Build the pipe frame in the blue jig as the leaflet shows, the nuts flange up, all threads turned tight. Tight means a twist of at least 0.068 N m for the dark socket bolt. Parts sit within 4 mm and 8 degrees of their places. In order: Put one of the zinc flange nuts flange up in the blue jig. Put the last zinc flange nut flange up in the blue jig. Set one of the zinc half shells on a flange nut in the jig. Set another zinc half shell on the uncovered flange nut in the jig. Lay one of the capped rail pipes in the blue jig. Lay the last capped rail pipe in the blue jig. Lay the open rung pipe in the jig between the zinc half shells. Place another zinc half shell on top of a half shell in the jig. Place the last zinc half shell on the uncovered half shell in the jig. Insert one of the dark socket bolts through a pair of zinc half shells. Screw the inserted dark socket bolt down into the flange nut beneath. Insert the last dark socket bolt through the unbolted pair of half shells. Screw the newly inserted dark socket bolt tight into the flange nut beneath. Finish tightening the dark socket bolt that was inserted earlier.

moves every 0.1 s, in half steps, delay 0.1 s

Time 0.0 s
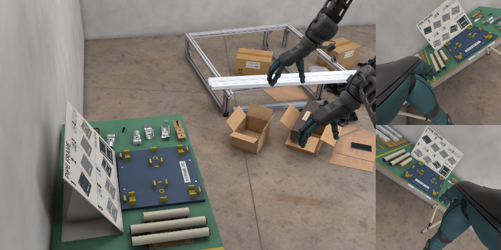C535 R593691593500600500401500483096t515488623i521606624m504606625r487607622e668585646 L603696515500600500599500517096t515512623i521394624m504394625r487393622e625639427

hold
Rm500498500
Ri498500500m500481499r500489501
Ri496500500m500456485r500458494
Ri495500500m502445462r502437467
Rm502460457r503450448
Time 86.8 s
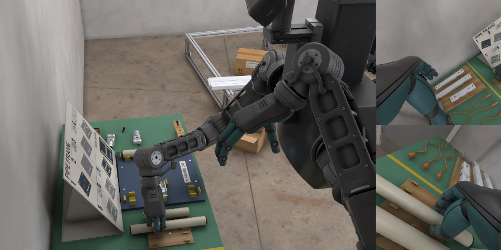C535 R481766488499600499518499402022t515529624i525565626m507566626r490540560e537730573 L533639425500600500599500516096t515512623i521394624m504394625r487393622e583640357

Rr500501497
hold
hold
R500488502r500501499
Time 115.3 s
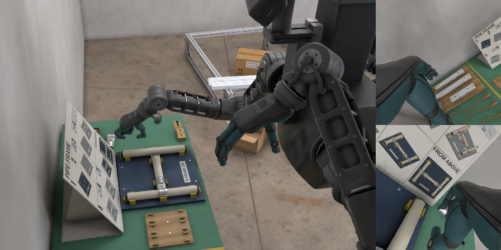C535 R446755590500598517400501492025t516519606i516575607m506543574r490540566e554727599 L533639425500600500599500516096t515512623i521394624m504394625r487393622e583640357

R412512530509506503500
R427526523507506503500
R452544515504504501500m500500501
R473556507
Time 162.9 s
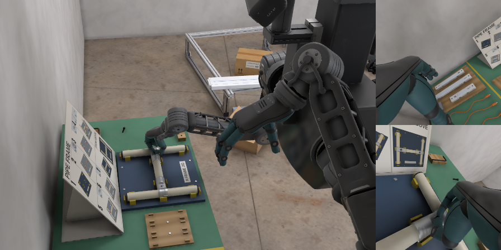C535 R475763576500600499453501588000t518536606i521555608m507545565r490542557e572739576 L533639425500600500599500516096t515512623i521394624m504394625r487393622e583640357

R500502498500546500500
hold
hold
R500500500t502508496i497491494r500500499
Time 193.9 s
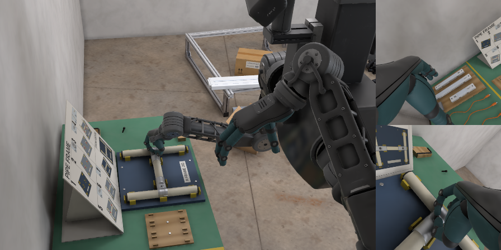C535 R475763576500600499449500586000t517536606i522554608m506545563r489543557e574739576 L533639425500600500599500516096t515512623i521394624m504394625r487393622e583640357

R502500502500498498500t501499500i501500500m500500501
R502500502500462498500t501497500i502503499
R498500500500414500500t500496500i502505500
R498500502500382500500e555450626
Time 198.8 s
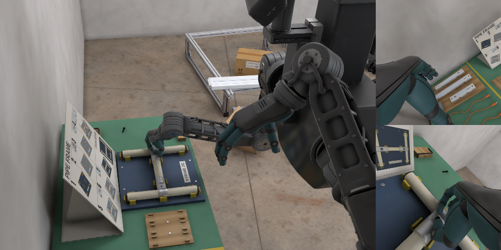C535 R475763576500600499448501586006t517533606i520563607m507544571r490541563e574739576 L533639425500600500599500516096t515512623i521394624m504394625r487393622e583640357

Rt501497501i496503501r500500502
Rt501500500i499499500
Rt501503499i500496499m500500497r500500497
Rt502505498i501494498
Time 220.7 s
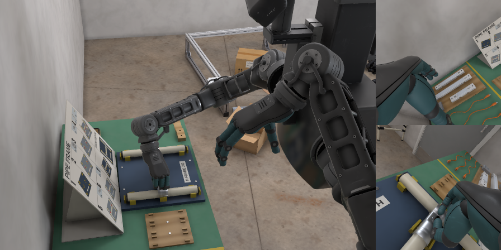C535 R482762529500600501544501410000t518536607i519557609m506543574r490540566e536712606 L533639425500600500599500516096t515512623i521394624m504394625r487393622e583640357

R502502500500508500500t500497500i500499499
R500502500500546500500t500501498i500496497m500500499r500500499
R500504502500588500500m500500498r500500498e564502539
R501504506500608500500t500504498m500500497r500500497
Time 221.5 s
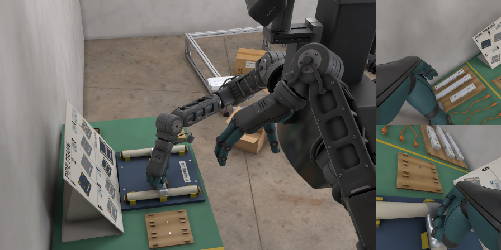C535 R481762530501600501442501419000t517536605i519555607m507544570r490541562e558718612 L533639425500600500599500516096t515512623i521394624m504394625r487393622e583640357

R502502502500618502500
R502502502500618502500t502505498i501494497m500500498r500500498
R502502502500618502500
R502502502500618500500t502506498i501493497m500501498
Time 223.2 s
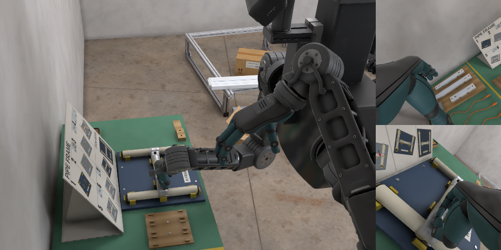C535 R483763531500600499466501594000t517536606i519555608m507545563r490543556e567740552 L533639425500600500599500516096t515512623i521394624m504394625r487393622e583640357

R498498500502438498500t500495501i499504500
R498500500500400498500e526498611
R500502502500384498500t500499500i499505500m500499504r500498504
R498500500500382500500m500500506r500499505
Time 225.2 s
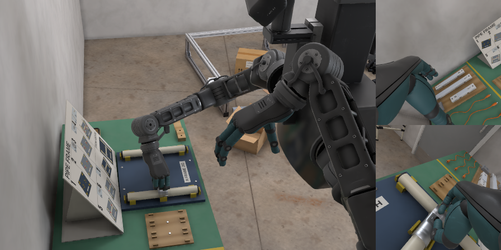C535 R482762529499600501544501410004t517533606i518561607m507543574r490540566e536712606 L533639425500600500599500516096t515512623i521394624m504394625r487393622e583640357

hold
hold
R500502502t500505500i500496500
R500504502
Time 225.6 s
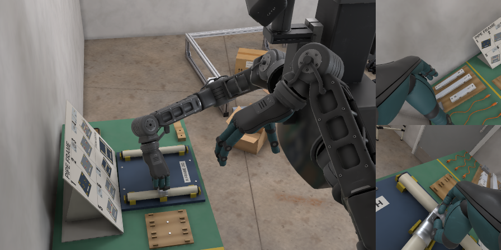C535 R482762529499600501543501410004t517533606i518561607m507543574r490540566e536712606 L533639425500600500599500516096t515512623i521394624m504394625r487393622e583640357

Ri500495500
R500502500500508500500t500497500i500495500
R500502500500544500500i500495500
R498502502500586500500t500500499i500499499
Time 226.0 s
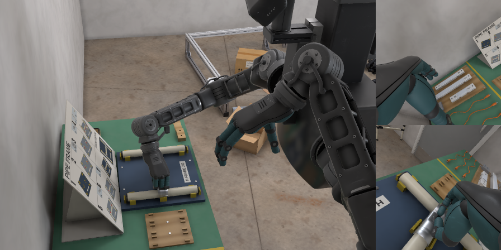C535 R482762529499600501539501408000t517535606i519555608m507543574r490540566e538712608 L533639425500600500599500516096t515512623i521394624m504394625r487393622e583640357

R499502504500608500500t501504498i500500499m500500498r500500498e574498548
R499502504498612500500t501506498i500498498m500500497r500500497
R500502500498612500500i501496498m500500497r500500497e585532507
R500502502498610502500i501495498m500500497r500500497e588552480
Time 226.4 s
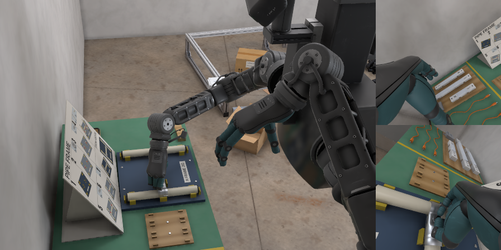C535 R481762530501600501468501405000t517536605i519556608m507543572r490540564e553713615 L533639425500600500599500516096t515512623i521394624m504394625r487393622e583640357

R502502502500612502500t501503499i501496498r500501498
R500502502500616502500i501495498m500501498r500501498
R500502502500618502500t501504499i501494497
R502500502500618502500
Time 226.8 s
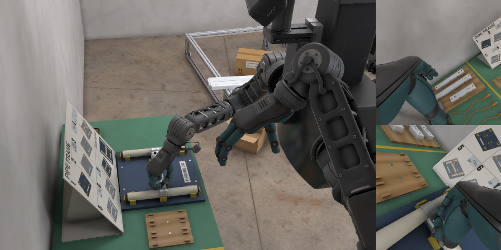C535 R481763531501600500410501456000t518536605i519556608m507544569r490541561e568727602 L533639425500600500599500516096t515512623i521394624m504394625r487393622e583640357

R502500502500618502500t500506498m500500498r500500499
R502500502500618500500i501493496r500500498
R502502500502618500500t500507497i501492495m500500498e498542362
R502502500502618500500e477528372
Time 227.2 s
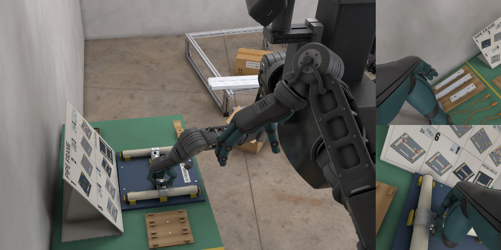C535 R482763531501600498406502535000t518536605i519556608m507544567r490541560e574739576 L533639425500600500599500516096t515512623i521394624m504394625r487393622e583640357

R502500500502618500500t501508497i502491495m500500498r500501499
R504500499502614500500
R504500497502580500500t501509496i502490493r500501498
R502502498502538500500t501510496i502489493m500501498
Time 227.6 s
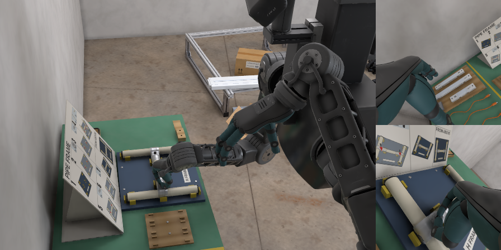C535 R483763531500600499463501593000t518536606i518556608m507544565r490542558e568741552 L533639425500600500599500516096t515512623i521394624m504394625r487393622e583640357

hold
hold
hold
R500500500t500506497i501493495r500500499
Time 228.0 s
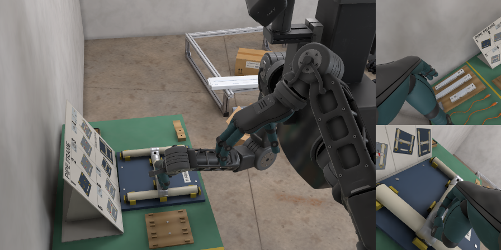C535 R483763531500600499467501594000t518537606i519556609m507545563r490543557e568741551 L533639425500600500599500516096t515512623i521394624m504394625r487393622e583640357

R500498500500492498500t500501499i500499499r500500499
R498496502500454498500t500498500i500502500r500500501e510502555
R496498503500412500500t500496500i499504500r500500501
R499500504502388500500
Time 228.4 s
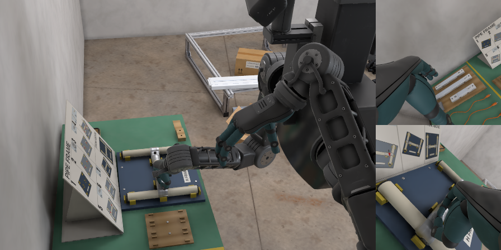C535 R483762531500600499441501581002t518535606i518557608m507545563r490543557e570741561 L533639425500600500599500516096t515512623i521394624m504394625r487393622e583640357

R500500500500382498500i499504500m500500501r500500501e520480637
R497498496500382498500t500500501m500499505r500499504
R496498499500382500500m500500506r500498506
R498500498498382500500i500500499m499500506r500498506
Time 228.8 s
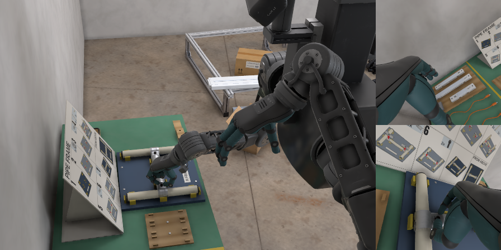C535 R482762531501600501401501513005t518533606i518561609m507544567r490541561e572735587 L533639425500600500599500516096t515512623i521394624m504394625r487393622e583640357

R497500496498382498500m499500505r500499504
R497498496498382498500m500499504r500500503
R496498499498384500500m500499503
R498498498498386500500m500500502r500500501
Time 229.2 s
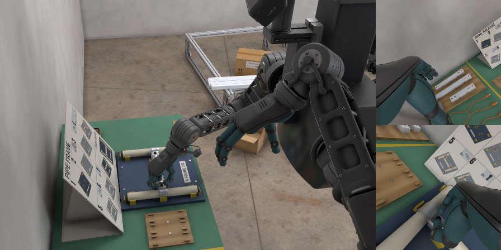C535 R482762530501600502423502436004t518533607i518561608m506544573r490541566e562720610 L533639425500600500599500516096t515512623i521394624m504394625r487393622e583640357

R498498498498388498500e423440536
R497498496500390498500m500500501
R499498496500388498500
R501498496500386498500
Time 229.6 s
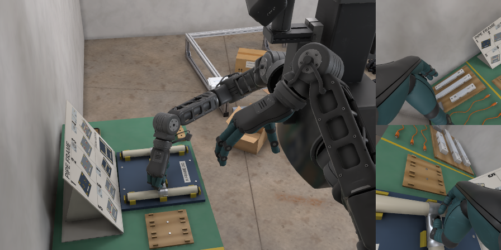C535 R482762529500600502489502401004t518533607i518561608m506543574r490540566e547711613 L533639425500600500599500516096t515512623i521394624m504394625r487393622e583640357

R501498496498388498500
R501498496498420498500
R500498498500462498500
hold
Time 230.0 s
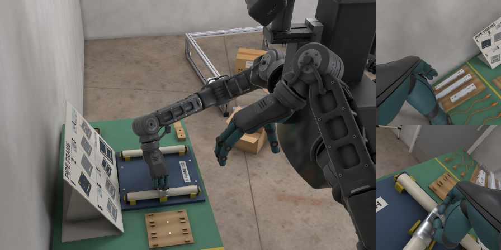C535 R482761529499600500544501410004t518533607i518561608m506543574r490540566e536712606 L533639425500600500599500516096t515512623i521394624m504394625r487393622e583640357

hold
R500500500
R500502500t500504500i501495500
R502504500
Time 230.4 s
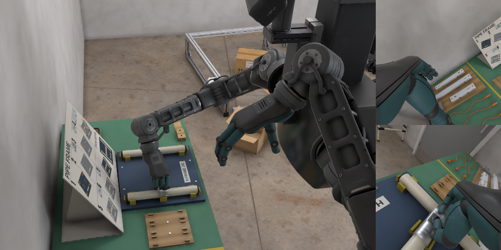C535 R482762529500600501544501410003t518534607i518560608m506543574r490540566e536712606 L533639425500600500599500516096t515512623i521394624m504394625r487393622e583640357

R502506502i500495500
Rt499497500i500495500
R500504500500516500500i501495500
R498504500500558500500t500501499i500498499
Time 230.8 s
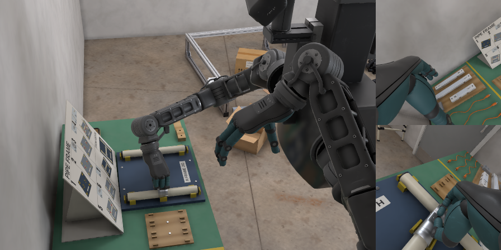C535 R482762529500600501541501409000t517534606i519554608m506543574r490540566e536712606 L533639425500600500599500516096t515512623i521394624m504394625r487393622e583640357

R499504504500596502500t501504498i500499498m500500498r500500498e567500547
R499502506500612502500t501507497i500498498m500500497r500500497
R499502504498612500500t501505498m500500497r500500497e580512528
R498502502498610500500i501495498m500500497r500500497e587536501
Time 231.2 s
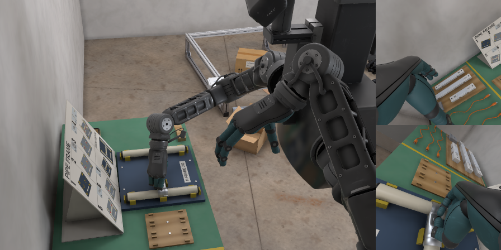C535 R482762530501600502473502404000t518536605i519556608m506544572r490540563e550712614 L533639425500600500599500516096t515512623i521394624m504394625r487393622e583640357

R500502502498612502500i501494498m500500497
R502502502500614502500t500505498i501494497m500500497r500501498e585568450
R501502504500616502500i501493497m500500497r500501498
R503502504500618502500t501507497i502492496
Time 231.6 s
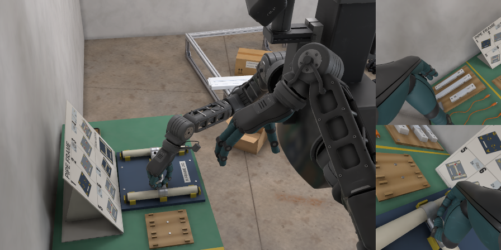C535 R482763530502600500413502451000t518536605i519555608m507544568r490541560e566725605 L533639425500600500599500516096t515512623i521394624m504394625r487393622e583640357

R503502504500620502500
R503502504500620502500t501508497i502491495m500501498r500501498
R504502501500618502500
R504502501502618500500t500509496i500490494m500501498r500501498e486534378
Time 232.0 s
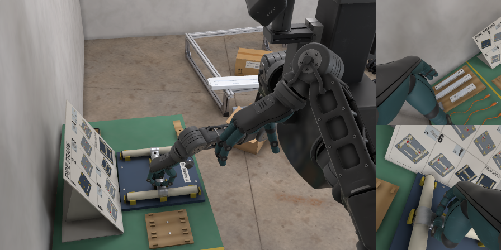C535 R482763531501600499405501530000t519536606i521555608m507545565r490542558e575738580 L533639425500600500599500516096t515512623i521394624m504394625r487393622e583640357

R504504501502618500500t501510495e462520391
R502502502502618500500
R506502499500608502500e467504386
R506502499502570500500i502489493m500500498r500500499
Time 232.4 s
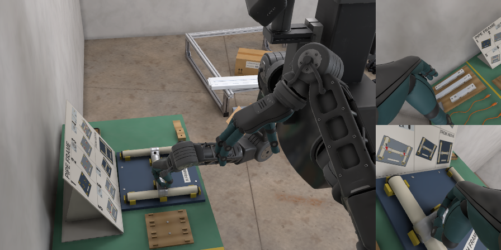C535 R483763531500600498460501592000t518536606i519555608m507545564r490543557e568741557 L533639425500600500599500516096t515512623i521394624m504394625r487393622e583640357

R502502500502528500500
hold
hold
hold
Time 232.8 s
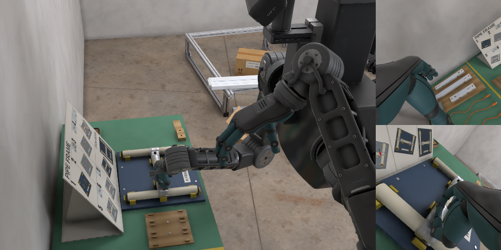C535 R483763531500600499465501594000t519536606i522554608m507545563r490543556e567741553 L533639425500600500599500516096t515512623i521394624m504394625r487393622e583640357

R500500500t500508496i498492494
R500498500500492500500t500503499i499497498
R498498502500456500500t500499500i501501500
R498498502500414500500t501496501i504503500
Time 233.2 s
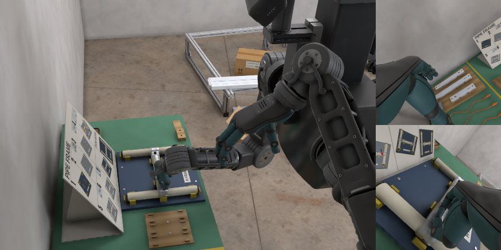C535 R483763531500600499448501585000t519535606i521555608m507545563r490543556e568741557 L533639425500600500599500516096t515512623i521394624m504394625r487393622e583640357

R499500504502390498500t501496500i502504500
R498500500500384498500t500499500i500505500m500499504r500499503e518478637
R495500497500382500500t499501500i498504500m500498507r500498506
R496498499498382500500i497502500m500499509r500498506
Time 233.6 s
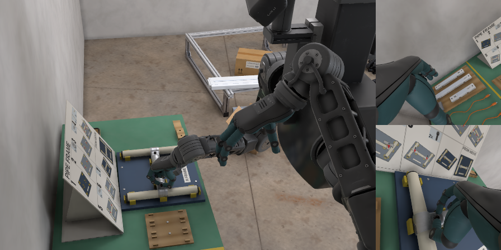C535 R482763531501600501402501522003t519533606i521560608m507543568r490541561e571737582 L533639425500600500599500516096t515512623i521394624m504394625r487393622e583640357

R498498500498382500500t499500500i497501500r500499505
R498498498498384498500m500501504r500500504
R497500496500384498500m500500502r500500503
R495498497498384498500i499500500m500500502
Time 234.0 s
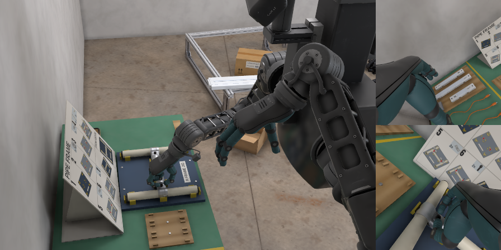C535 R482763530501600502412502453004t518533606i519561608m507544573r490540565e565723607 L533639425500600500599500516096t515512623i521394624m504394625r487393622e583640357

R496498499498386500500
R496498501498388500500
R498498498498390498500
R499498496498390498500
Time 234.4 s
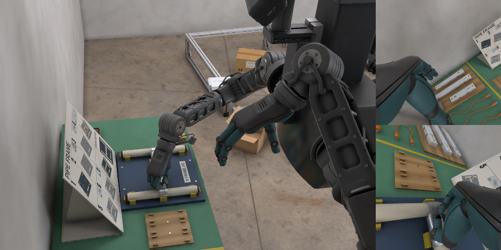C535 R482762530500600502471502404004t518533606i518561608m507543574r490540566e550710616 L533639425500600500599500516096t515512623i521394624m504394625r487393622e583640357

R499498496500388498500
R501498496500388498500
R501496496500420498500
R500498498500462498500
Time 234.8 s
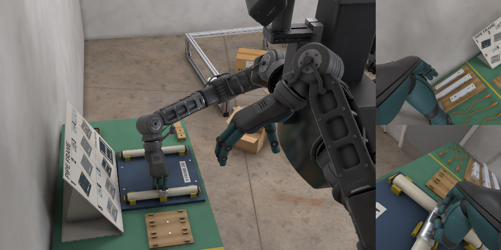C535 R482762529499600501541501409004t518533606i518561608m507543574r490540566e536710608 L533639425500600500599500516096t515512623i521394624m504394625r487393622e583640357

hold
hold
R500500498
hold
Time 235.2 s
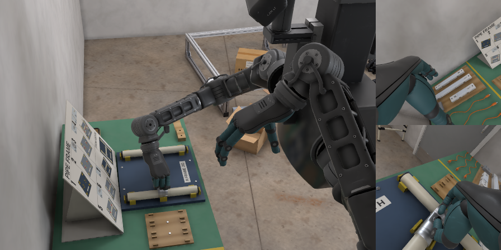C535 R482762529500600501544501410004t518533606i518561608m507543574r490540566e535711607 L533639425500600500599500516096t515512623i521394624m504394625r487393622e583640357

Rt499503500i500496500
R500502500t500505500i501495500
R500504500t500504500i501495500
R500504500i501495500
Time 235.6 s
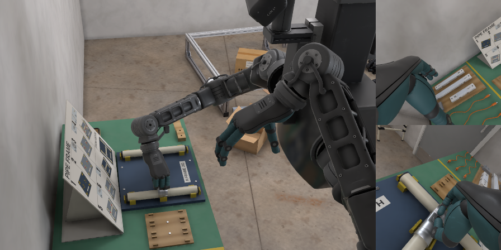C535 R482762529500600501544501410000t518537606i519557608m507543574r490540566e535711607 L533639425500600500599500516096t515512623i521394624m504394625r487393622e583640357

R502504500500502500500t500497500i500499500
R500504500500536500500t500501498i500496497m500500499r500500499
R498504502500580500500t500503497i500495496m500500497r500500497
R501504506500606500500t500503499i500498498
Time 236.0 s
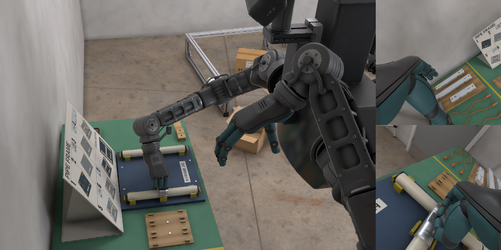C535 R482762529500600502520501402000t518535605i519555607m507544573r490540565e540710610 L533639425500600500599500516096t515512623i521394624m504394625r487393622e583640357

R501502504498612500500m500500497r500500497e575498544
R500502500498612502500t501503499i501497498m500500497r500501498e593538508
R500502502498614502500t501504499i501495498r500501498e603568473
R502502502500618502500i501494498m500500498r500501498
